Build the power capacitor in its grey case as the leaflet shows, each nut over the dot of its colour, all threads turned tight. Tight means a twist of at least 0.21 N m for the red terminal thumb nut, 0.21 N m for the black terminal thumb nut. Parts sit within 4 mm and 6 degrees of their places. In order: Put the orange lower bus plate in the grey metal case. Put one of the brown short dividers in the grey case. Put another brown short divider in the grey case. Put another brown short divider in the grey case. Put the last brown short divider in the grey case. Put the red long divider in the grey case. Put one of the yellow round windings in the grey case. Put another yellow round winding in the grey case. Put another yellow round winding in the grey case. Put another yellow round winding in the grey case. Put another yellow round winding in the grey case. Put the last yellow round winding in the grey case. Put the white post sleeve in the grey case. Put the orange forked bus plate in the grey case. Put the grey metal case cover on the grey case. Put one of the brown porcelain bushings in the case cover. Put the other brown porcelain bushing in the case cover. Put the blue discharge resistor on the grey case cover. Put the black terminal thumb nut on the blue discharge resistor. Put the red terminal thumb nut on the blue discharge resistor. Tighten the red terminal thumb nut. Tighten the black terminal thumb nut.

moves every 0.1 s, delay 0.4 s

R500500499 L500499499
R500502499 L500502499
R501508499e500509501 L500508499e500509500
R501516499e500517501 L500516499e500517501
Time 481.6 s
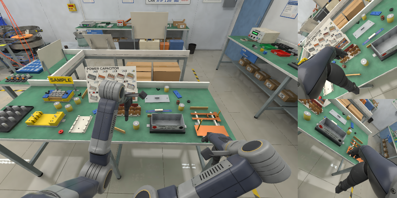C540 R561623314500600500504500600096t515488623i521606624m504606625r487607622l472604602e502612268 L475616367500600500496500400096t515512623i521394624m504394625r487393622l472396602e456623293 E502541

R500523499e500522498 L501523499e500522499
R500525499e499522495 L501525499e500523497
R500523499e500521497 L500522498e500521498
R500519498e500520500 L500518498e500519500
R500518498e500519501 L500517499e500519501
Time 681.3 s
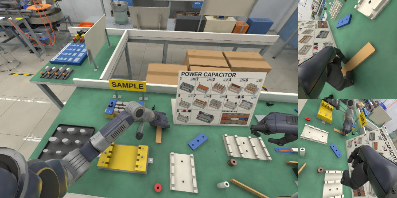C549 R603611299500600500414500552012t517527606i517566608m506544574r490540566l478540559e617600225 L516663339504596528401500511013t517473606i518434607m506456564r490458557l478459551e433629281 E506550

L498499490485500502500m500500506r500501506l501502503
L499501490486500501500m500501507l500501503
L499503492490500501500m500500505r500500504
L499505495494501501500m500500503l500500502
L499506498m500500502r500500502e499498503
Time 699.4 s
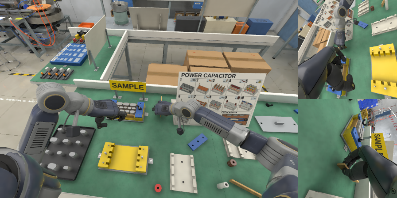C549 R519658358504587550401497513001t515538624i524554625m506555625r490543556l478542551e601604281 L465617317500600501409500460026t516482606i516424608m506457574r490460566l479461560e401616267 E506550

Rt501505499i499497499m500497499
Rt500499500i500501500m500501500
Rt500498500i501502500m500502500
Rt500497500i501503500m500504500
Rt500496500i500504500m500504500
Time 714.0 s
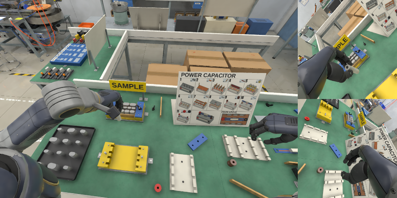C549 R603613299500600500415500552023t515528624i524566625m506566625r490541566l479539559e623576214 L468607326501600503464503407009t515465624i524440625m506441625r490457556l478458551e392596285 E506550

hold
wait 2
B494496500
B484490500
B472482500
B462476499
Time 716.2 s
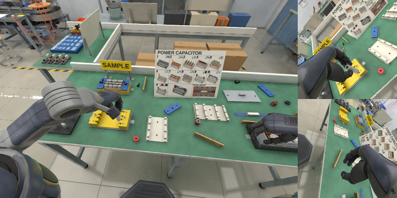C549 R603613300500600500415500552023t515528624i524566625m506566625r490541566l479539559e624576215 L468607326501600503465503406009t515465624i524440625m506441625r490457556l478458551e393596285 E506550

B500461499
B500456500
B500451501
B500446500
B500442499
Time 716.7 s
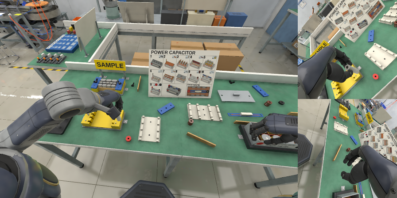C549 R604613299500600500415500552023t515528624i524566625m506566625r490541566l479539559e625576214 L468607325501600503465503406009t515465624i524440625m506441625r490457556l478458551e394596285 E506550

B500439500
B500437500
B500435500
B500434500
B500433500
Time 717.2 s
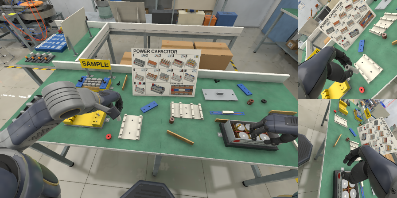C549 R604613299500600500415500552023t515528624i524566625m506566625r490541566l479539559e623576214 L468607325501600502465503406009t515465624i524440625m506441625r490457556l478458551e392596285 E506550

B500433499
B500434499
B501436500
B501438500
B500441500
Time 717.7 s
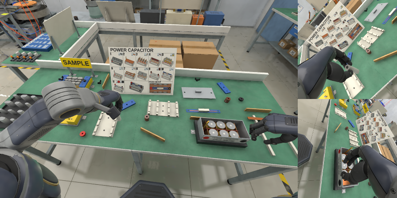C549 R604613299500600500415500552023t515528624i524566625m506566625r490541566l479539559e626576214 L468607325501600502465503406009t515465624i524440625m506441625r490457556l478458551e396596285 E506550

B500445500
B500449500
B500454500
B500459500
B500464500
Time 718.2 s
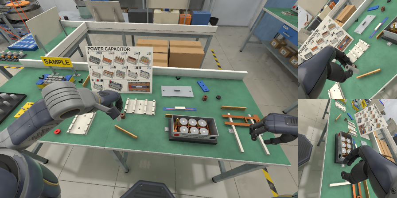C549 R603613299499600500415499552023t515527624i524566625m506566625r490541566l479539559e622576214 L468607325501600502465503406009t515465624i524440625m506441625r490457556l478458551e391596285 E506550

B500470500
B500477500
B500484500
B500490500
B500495500
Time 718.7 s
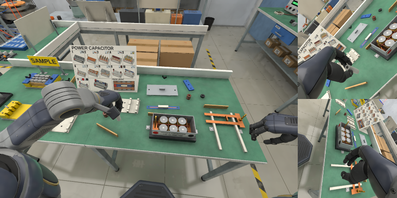C549 R603613300499600500415499552023t515527624i524566625m506566625r490541566l479539559e623576214 L468607325501600503465503406009t515465624i524440625m506441625r490457556l478458551e392596285 E506550

B504490500
B511478499
B517465499
B521456500
Li498510496m500508497 B523452500
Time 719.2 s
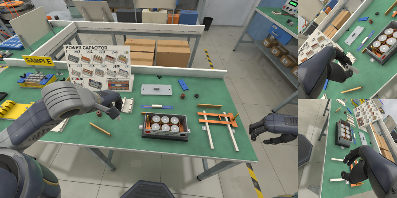C549 R603613300500600500415500552023t515528624i524566625m506566625r490541566l479539559e624576215 L468607325501600503465503406009t515465624i524440625m506441625r490457556l478458551e393596285 E506550

B522455500
B518463499
B512475500
B505489500
hold
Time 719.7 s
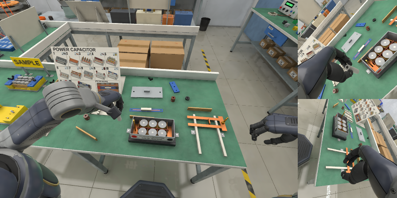C549 R604613299499600500415499552023t515527624i524566625m506566625r490541566l479539559e622577214 L468607325501600502465503406009t515465624i524440625m506441625r490457556l478458551e392596286 E506550

hold
L499500499
hold
hold
hold
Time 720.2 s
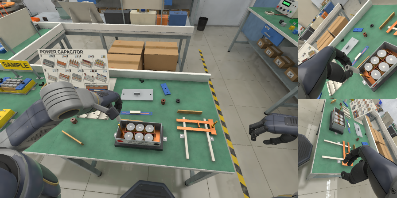C549 R603613299500600500415500552023t515528624i524566625m506566625r490541566l479539559e622576214 L467607325501600503465503406009t515465624i523441625m506441625r490457556l478458551e391596284 E506550

hold
hold
hold
L499508499
L499516499
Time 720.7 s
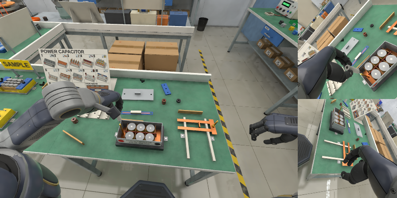C549 R603613299499600500415499552023t515528624i524566625m506566625r490541566l479539559e622576214 L468607325501600502465503406009t515465624i523441625m506441625r490457556l478458551e391596285 E506550

L498517499500499500500
L498514499
L499508499
hold
hold
